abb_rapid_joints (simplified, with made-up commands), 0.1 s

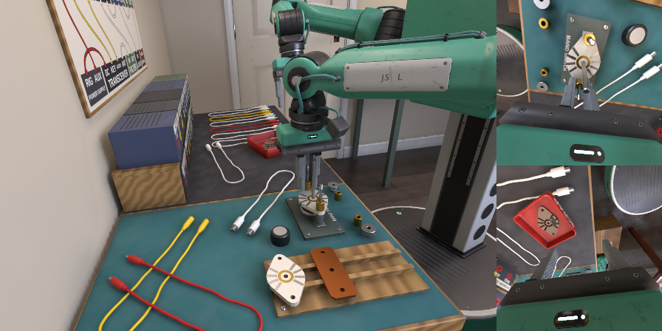R joints 113 56 -108 122 -76 69 -10, 494 -197 138, 7 26 -96, -96 29 1, 80. L joints 91 23 -94 83 91 -87 133, 654 83 60, 0 1 -100, 96 -29 -1, 14. Torso joints 490. Base. Camera 956 490 359, -35 -82 -46, -90 43 -7
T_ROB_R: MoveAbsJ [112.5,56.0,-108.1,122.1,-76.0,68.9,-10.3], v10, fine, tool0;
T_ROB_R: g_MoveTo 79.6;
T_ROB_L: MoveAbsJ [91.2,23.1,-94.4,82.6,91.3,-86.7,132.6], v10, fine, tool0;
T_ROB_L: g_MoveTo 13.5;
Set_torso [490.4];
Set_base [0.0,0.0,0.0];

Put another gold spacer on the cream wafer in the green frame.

T_ROB_L: MoveAbsJ [91.2,23.1,-94.4,82.6,91.3,-86.8,132.5], v10, fine, tool0;
T_ROB_L: g_MoveTo 24.5;
Set_base [-0.2,0.2,0.0];
